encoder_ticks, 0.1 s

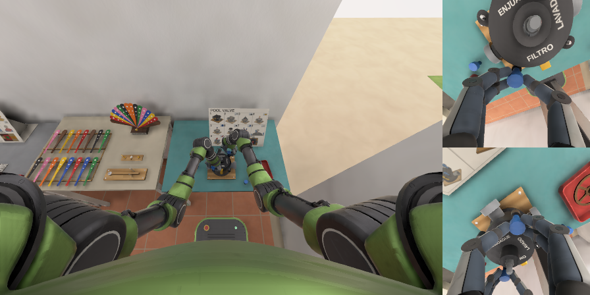R joints -14 18 66 31 -61 122, 578 -52 921, -3 -5 -100, -46 -89 6, 16, tips 0 -17 145, 12 16 147, -12 17 146. L joints -16 10 76 35 -98 72, 470 49 919, 3 4 -100, -58 -81 -5, 16, tips 0 18 145, 12 -16 146, -12 -16 146. Torso joints 830. Base. Head 0 60. Camera 100 0 1819, 50 0 -87, 0 -100 0
1889,2248,2798,2401,1352,3430,16,0,-17,145,12,16,147,-12,17,146,1863,2159,2914,2448,934,2864,16,0,18,145,12,-16,146,-12,-16,146,830,0,0,2048,2047,2731

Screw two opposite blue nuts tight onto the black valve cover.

1852,2206,2856,2181,1496,3875,2,0,2,137,12,-2,140,-12,1,140,1840,2215,2840,2342,775,2565,2,0,-1,137,12,1,140,-12,1,139,830,0,0,2048,2046,2732
